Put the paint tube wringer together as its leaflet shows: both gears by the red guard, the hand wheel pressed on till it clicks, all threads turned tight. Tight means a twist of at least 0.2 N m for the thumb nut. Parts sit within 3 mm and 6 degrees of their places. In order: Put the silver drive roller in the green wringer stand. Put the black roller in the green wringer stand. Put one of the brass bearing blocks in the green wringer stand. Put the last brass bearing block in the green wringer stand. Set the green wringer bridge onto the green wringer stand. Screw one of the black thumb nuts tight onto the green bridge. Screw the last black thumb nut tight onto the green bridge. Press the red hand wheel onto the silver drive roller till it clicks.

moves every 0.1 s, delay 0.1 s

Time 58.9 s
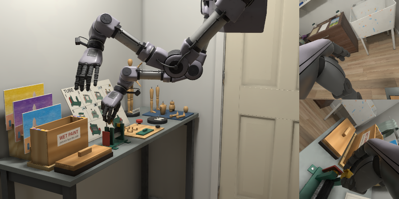C511 R453616703477597512452500412016t515530624i522561625m505561625r488542556l472539551e551555710 L440557604488599501511500599096t515512623i526395624m505394625r484394622l460398603e526539617

hold
hold
R500504501501502499500
R500508502501503497500
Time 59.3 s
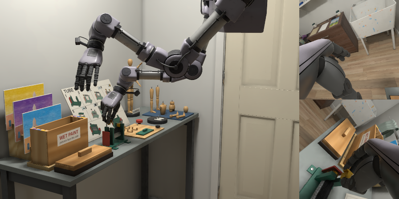C511 R453616703477597512452500412016t515530624i522561625m505561625r488542556l472539551e551555710 L440557604488599501511500599096t515512623i526395624m505394625r484394622l460398603e526539617

R500510501501503498500
R499511501
R500512500
R500510500
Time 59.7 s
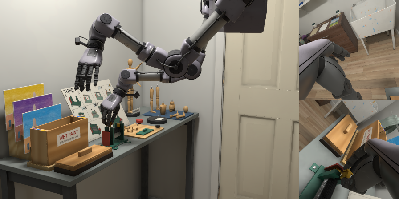C511 R453620704480597514449502414016t515530624i522561625m505561625r488542556l472539551e550555709 L440557604488599501511500599096t515512623i526395624m505394625r484394622l460398603e526539617

R500506500
hold
hold
hold
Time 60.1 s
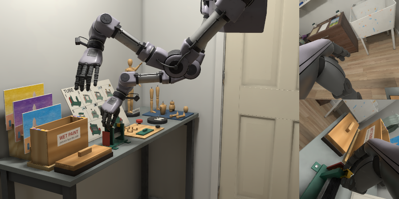C511 R453623704480597514449502414016t515530624i522561625m505561625r488542556l472539551e549555709 L440557604488599501511500599096t515512623i526395624m505394625r484394622l460398603e526539617

R500503500
R500506500
R500507500
R500507500
